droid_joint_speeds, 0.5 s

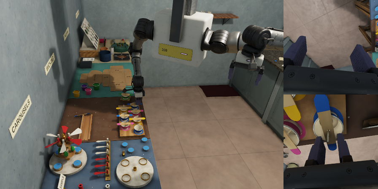R joints -48 31 -19 127 5 -72 89, 64 -253 68, 0 0 -100, -82 -57 0, 28. L joints 147 78 -127 122 109 -100 42, 369 402 584, 0 0 -100, 0 -100 0, 94. Torso joints 554. Base. Camera 1298 408 1000, -76 -39 -53, -47 88 3

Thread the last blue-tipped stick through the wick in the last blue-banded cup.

[0.09, 0.34, 0.27, 0.14, 0.47, -0.12, -0.09, 0.64, 0.00, 0.00, 0.00, 0.00, 0.00, 0.00, 0.00, 0.00, -0.001, 0.000, 0.000, 0.000]
